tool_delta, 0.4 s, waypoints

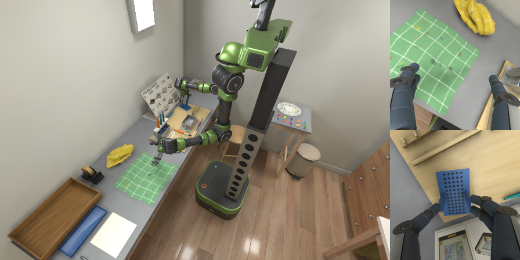R -56 1036 1460, 0 100 0, -67 0 -74, 53, tips 0 -35 145, 12 35 146, -12 35 146. L -218 956 758, -49 87 9, -5 -13 99, 126, tips 0 75 145, 12 -74 147, -12 -74 147. Base. Camera 1906, 3 69 72, 100 -4 0

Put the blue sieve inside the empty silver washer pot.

R508505458500500493485t500511498i500490499m500491499 L500500500
